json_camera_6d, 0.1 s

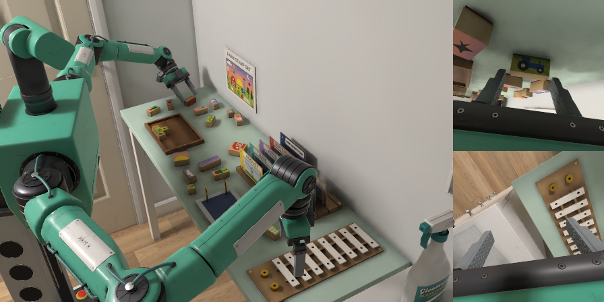R 144 222 1047, 6 82 56, -15 -55 82, 110. L -168 -244 2078, 56 83 2, 66 -46 59, 67. Base. Camera 1004, -6 -82 -57
{"right": {"position": [0.144, 0.222, 1.047], "rotation": [-0.987, 0.134, -0.092, -0.151, -0.552, 0.820], "gripper": 0.110}, "left": {"position": [-0.168, -0.244, 2.078], "rotation": [-0.498, 0.326, 0.804, 0.658, -0.461, 0.595], "gripper": 0.067}, "base": [0.000, 0.000, 0.000]}

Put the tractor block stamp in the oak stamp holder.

{"right": {"position": [0.144, 0.222, 1.047], "rotation": [-0.987, 0.134, -0.092, -0.151, -0.553, 0.820], "gripper": 0.110}, "left": {"position": [-0.167, -0.232, 2.085], "rotation": [-0.499, 0.325, 0.803, 0.658, -0.461, 0.595], "gripper": 0.067}, "base": [0.000, 0.000, 0.000]}
